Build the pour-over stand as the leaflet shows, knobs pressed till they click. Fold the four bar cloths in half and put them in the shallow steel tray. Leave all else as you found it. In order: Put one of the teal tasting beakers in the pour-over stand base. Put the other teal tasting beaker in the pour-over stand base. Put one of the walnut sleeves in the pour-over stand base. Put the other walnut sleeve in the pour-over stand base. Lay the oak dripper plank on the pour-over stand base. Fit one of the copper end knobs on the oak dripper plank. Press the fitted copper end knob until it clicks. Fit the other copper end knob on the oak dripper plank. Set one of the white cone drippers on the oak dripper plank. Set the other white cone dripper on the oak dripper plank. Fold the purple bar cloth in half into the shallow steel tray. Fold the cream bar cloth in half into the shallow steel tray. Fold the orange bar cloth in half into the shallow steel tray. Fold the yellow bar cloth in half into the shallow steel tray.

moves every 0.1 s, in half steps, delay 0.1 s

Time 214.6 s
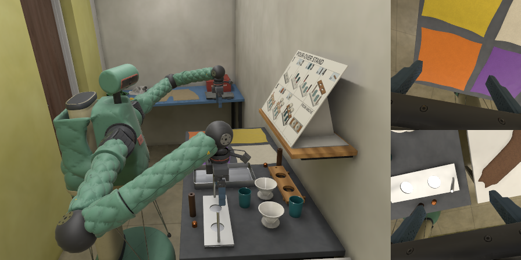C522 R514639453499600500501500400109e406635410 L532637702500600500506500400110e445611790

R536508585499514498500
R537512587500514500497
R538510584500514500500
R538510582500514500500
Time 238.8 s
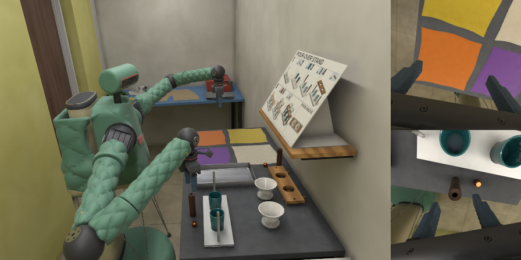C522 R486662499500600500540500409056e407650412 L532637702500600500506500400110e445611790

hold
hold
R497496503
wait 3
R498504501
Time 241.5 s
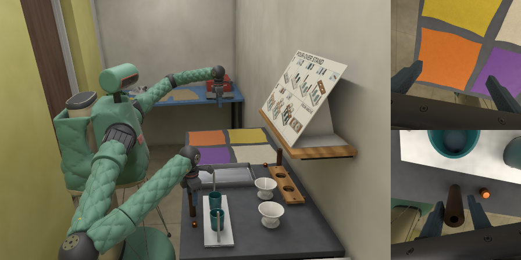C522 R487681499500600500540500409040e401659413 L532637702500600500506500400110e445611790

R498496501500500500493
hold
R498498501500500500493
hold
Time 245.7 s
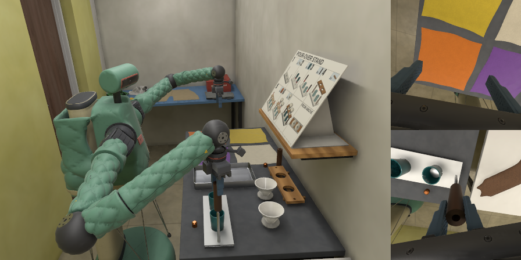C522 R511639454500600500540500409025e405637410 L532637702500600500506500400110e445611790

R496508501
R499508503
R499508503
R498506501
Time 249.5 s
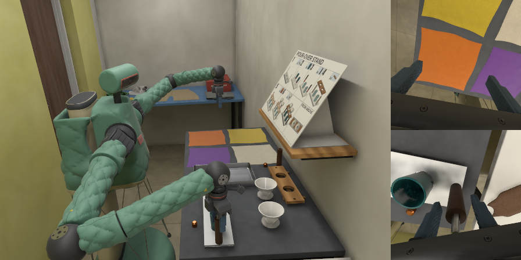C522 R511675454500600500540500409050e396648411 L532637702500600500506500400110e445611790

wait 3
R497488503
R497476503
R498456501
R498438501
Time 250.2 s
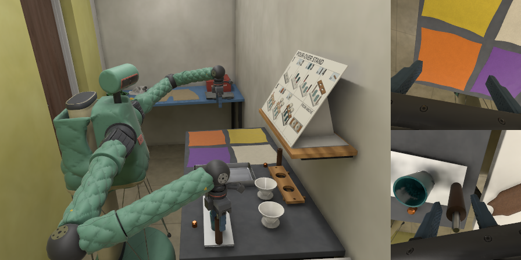C522 R511674454500600500540500409050e396648411 L532637702500600500506500400110e445611790

R499422503
R497414503
R497420503
R498428501
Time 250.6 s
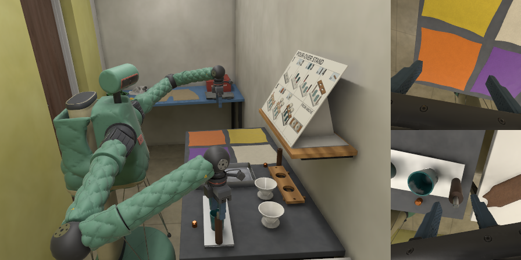C522 R511660454500600500540500409050e400646411 L532637702500600500506500400110e445611790

R498448501
R498466501
R497482503
hold
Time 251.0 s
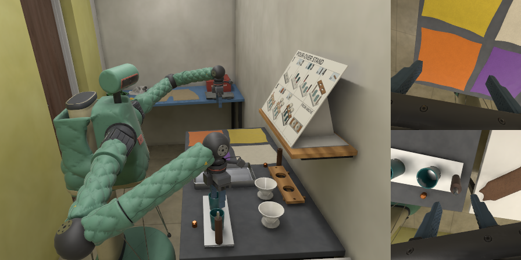C522 R511649454500600500540500408050e403643411 L532637702500600500506500400110e445611790

hold
hold
L503500495
L508502485500500500496
L518504467
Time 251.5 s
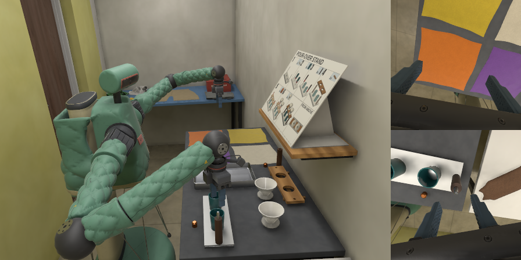C522 R511648454500600500540500408050e403642411 L532638702500600500506500400110e445611789

L527506449500502500492
L536508436e570488462
L541510425499502498495e574484457
L542512423
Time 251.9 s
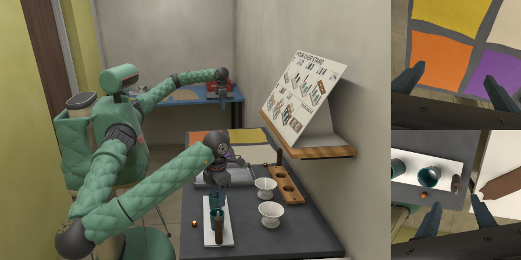C522 R511648454500600500540500408050e403642411 L538639692499600501505501400102e455610784

L543512425500502500496
L543510425
L543510425497502499496e572492445
L543510425497502499500
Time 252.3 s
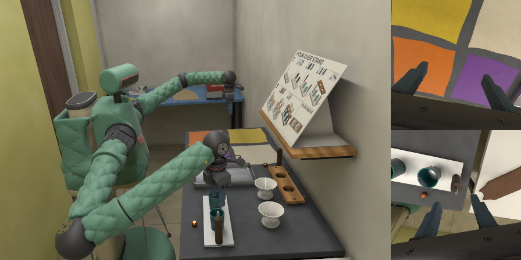C522 R511648454500600500540500409050e403642411 L547642676499600501504501400093e471607774

L541510425499502498496
L542512423
L543512425499502498496
L544512422e569498427
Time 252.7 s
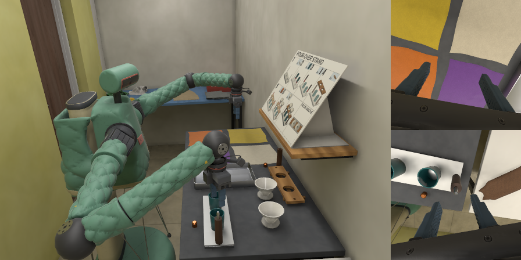C522 R511648454500600500540500409050e403642411 L556645660500600500503500400085e484606763

L543510425500502500496e562492427
L542508423500502500500
L542510423499502498495
L543510425499502498500
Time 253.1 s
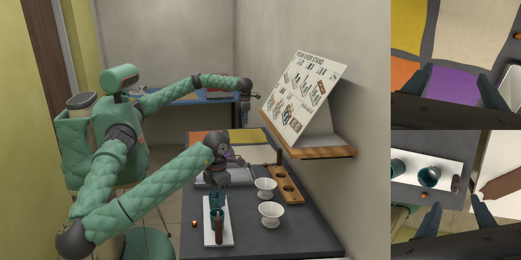C522 R511648454500600500540500409050e403642411 L566648643499600500501500400077e497605748

L543512427499502498497
L545514426
L548516429497502499496
L553516432e547506413
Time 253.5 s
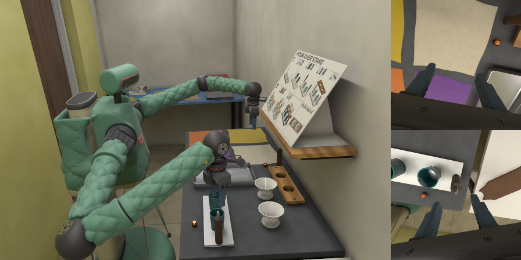C522 R511648454500600500540500409050e403642411 L576651627500600500500500400069e507606734

L555518436500500500497e545510412
L556518435e543514408
L557520437499500498496e539518409
L558520439
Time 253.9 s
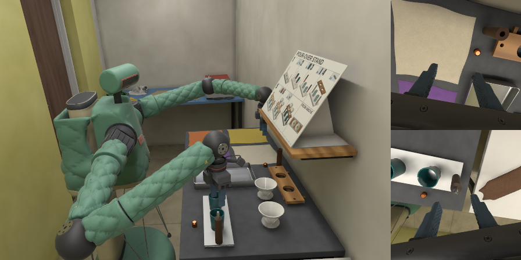C522 R511648454500600500540500409050e403642411 L587655613499600500500500400062e515607717

L556520441
L551516443
L543514452499500498497
L529510467
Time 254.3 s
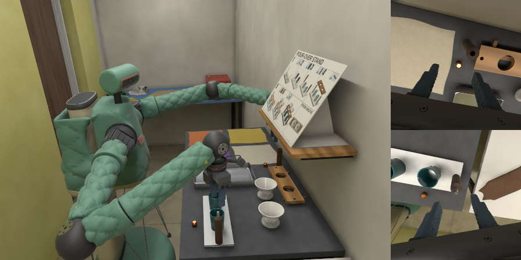C522 R511648454500600500540500409050e403642411 L599660600500600500500500400058e521610701

L517506482
L506500494
L502496499
hold
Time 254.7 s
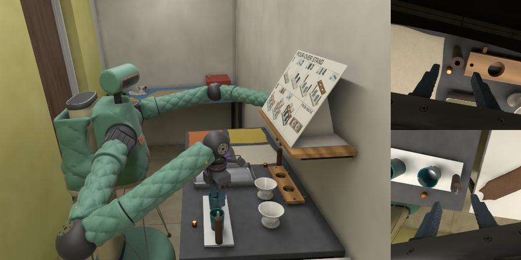C522 R511648454500600500540500409050e403642411 L604662595500600500500500400055e523611694

hold
hold
hold
L497496503
L495494504
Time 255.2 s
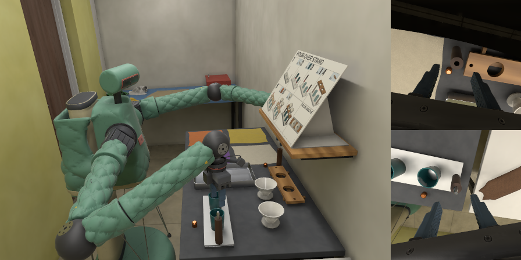C522 R511648454500600500540500408050e403642411 L604661595500600500500500400055e523611693

L495494504
hold
hold
L499504503
L499512503500500500497
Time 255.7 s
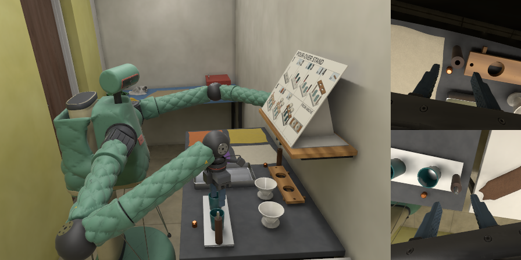C522 R511648454500600500540500409050e403642411 L604661595500600500500500400055e523611694

L499526503
L498536501500500500497
L500548500
L499556498500500500497
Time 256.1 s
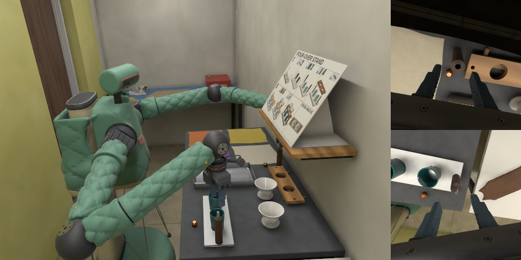C522 R511648454500600500540500409050e403642411 L604666595500600500500500400050e524614694

L500556500
L500546500
L498530501500500500500
L498518501
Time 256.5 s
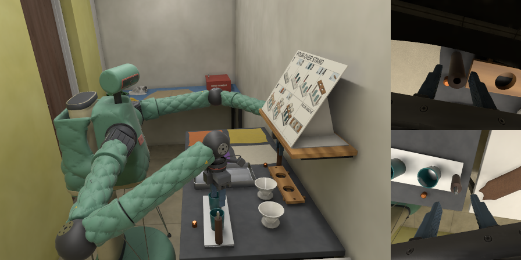C522 R511648454500600500540500409050e403642411 L605678594500600500500500400047e524620693

hold
hold
hold
L497496503500500500493
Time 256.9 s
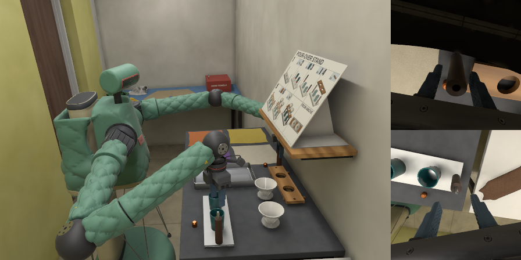C522 R511648454500600500540500409050e403642411 L605681594500600500500500400047e524621693

hold
L498498501500500500493
L498498501
L498496501500500500493
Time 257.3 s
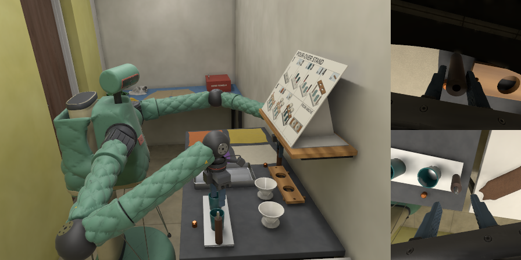C522 R511648454500600500540500409050e403642411 L605681594500600500500500400034e524621693

L497496503
L497496503500500500493
hold
hold
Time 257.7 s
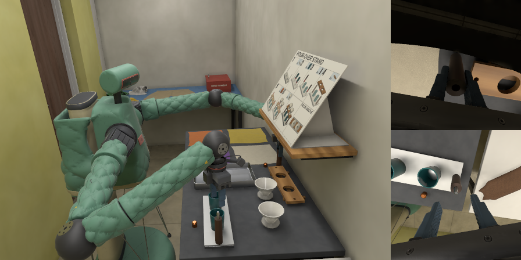C522 R511648454500600500540500409050e403642411 L605681594499600500500500400026e524621693

hold
L498498501500500500493
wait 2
L496488501
L497476503
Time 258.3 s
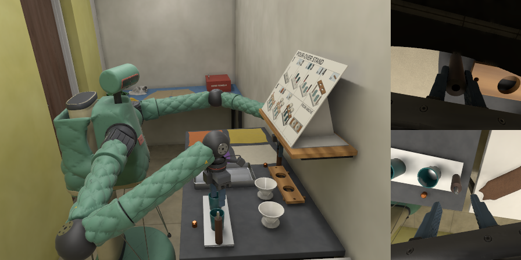C522 R511648454500600500540500409050e403642411 L605681594499600501500501400025e525621693

L495452504
L491436503
L473426501
L453430499e494466506
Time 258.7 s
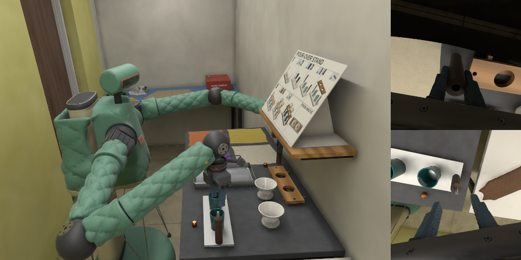C522 R511648454500600500540500409050e403642411 L604673594499600500500500400025e524617694

L433442495e492470515
L417460490e492480520
L410470490
L410470490
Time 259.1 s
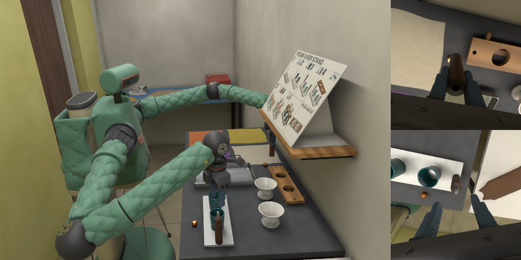C522 R511648454500600500540500409050e403642411 L592661593500600500500500400025e522610699

L410470490
L410470490
L410470488
L413470485
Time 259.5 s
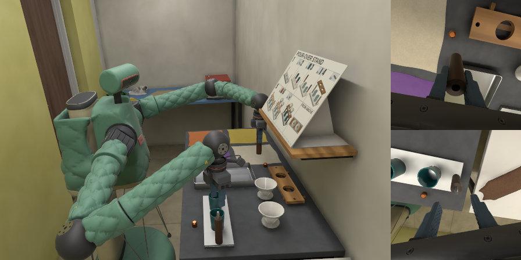C522 R511648454500600500540500409050e403642411 L573656591500600501500501400025e519606705

L415470473e499480490
L418472462
L428472448
L436476439
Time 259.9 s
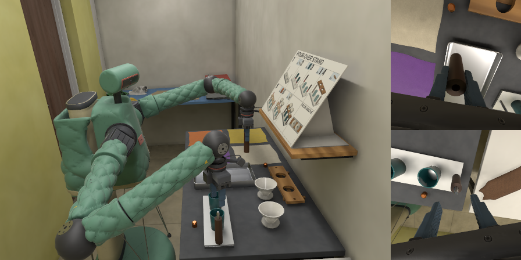C522 R511648454500600500540500409050e403642411 L556650585500600500500500400025e518601706

L441474431
L447476429
L445476428
L445476428e509482425
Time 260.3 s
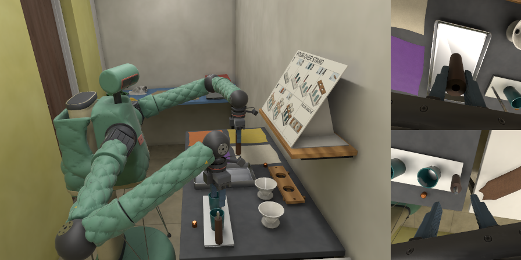C522 R511648454500600500540500409050e404642411 L544646571499600501500501400025e520597695

L447476429
L446476427
L445476428
L445476428
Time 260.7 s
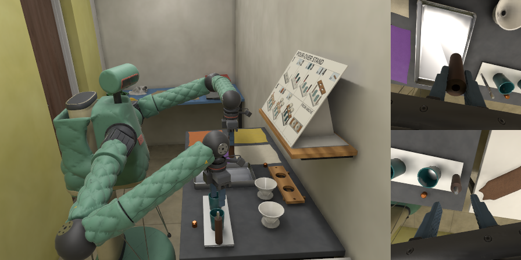C522 R511648454500600500540500409050e404642411 L534641556499600501500501400025e521593681

L447476429
L447478429
L445482430
L445488430e492488418
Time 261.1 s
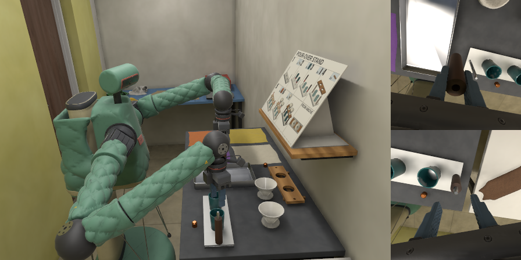C522 R511648454500600500540500409050e404642411 L523637540499600501500501400025e521589666

L449494435
L457498447
L473506469
L488512489
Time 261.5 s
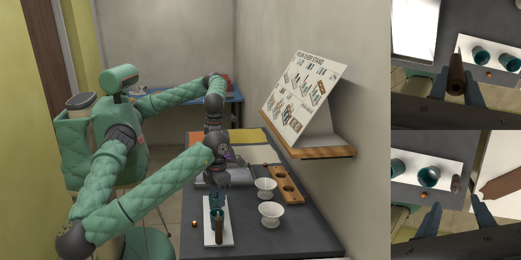C522 R511648454500600500540500409050e404642411 L513636526499600501500501400025e519586653

hold
L499500503
hold
hold
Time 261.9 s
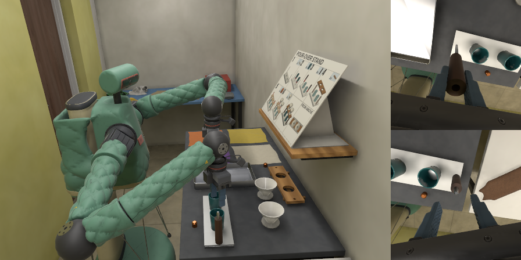C522 R511648455500600500540500409050e404642411 L511638525499600500500500400025e519587651

hold
L499498503
L499500503
L496504501
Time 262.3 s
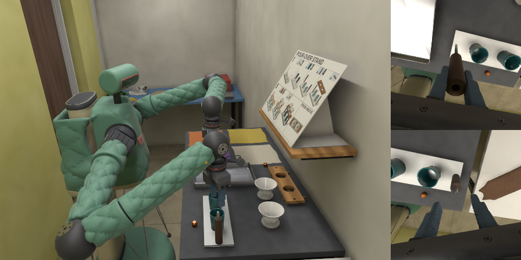C522 R511648454500600500540500408050e404642411 L511638524499600501500501400025e519587651

L496506501497500499500
L496508501
L497508503
L496510501
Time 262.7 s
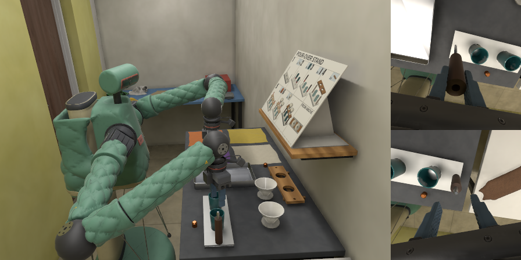C522 R511648454500600500540500409050e404642411 L511640524500600499500499400025e520588651

L498508501
L498508501
L497506503
L497504503
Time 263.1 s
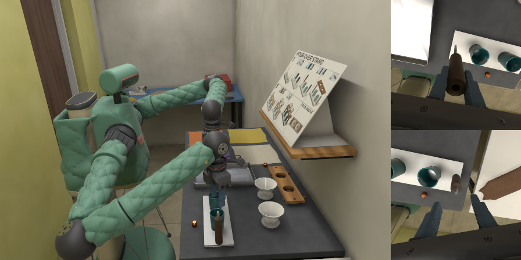C522 R511648454500600500540500409050e404642411 L511642524500600500500500400025e520590651

L499500503
hold
hold
hold
L497502503
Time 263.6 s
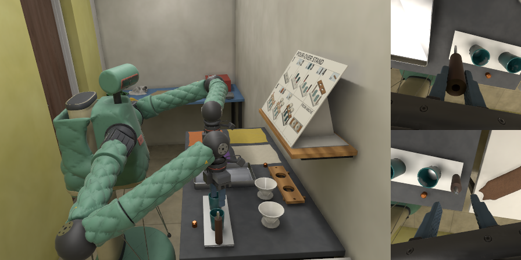C522 R511648454500600500540500409050e404642411 L511644524500600500500500400025e520590651

L497508503
L497516503
L498524501
L498534501
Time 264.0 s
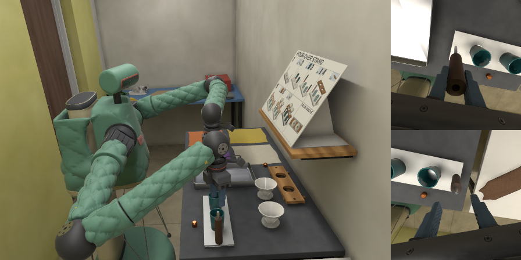C522 R511648454500600500540500409050e404642411 L511646524500600500500500400025e520591651

L498540501
L497542503
L497540503
L497540503
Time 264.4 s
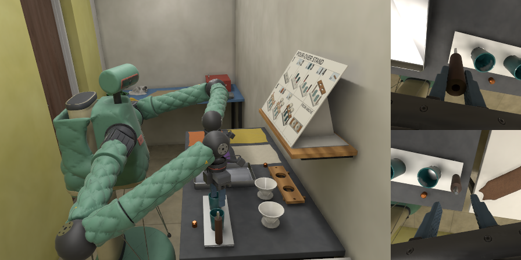C522 R511648454500600500540500409050e404642411 L511655524500600500500500400025e522596651

L498540501
L499542503
L497540503
L497542503e504524486
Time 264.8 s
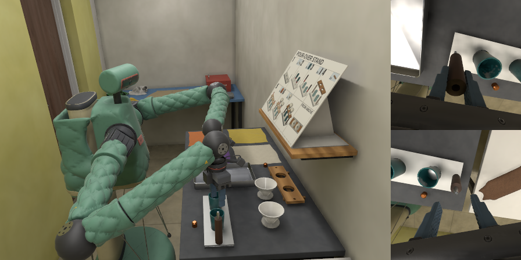C522 R511648454500600500540500409050e404642411 L511664524500600500500500400025e523600650

L498540501
L498536501
L498530501
L499520503
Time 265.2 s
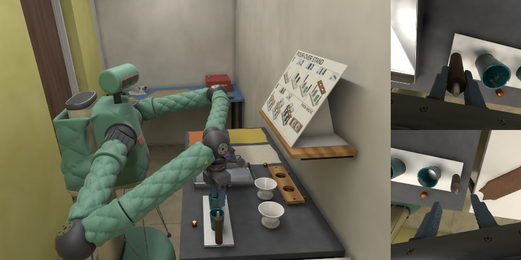C522 R511648454500600500540500409050e404642411 L511673524500600500500500400025e524604650

L499512503
L497504503
hold
hold
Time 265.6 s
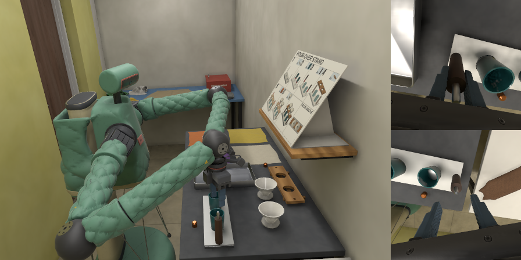C522 R511648454500600500540500409050e404642411 L511675524500600499500499400025e524606650

hold
L499502503501500502525
hold
L497502503500500500500
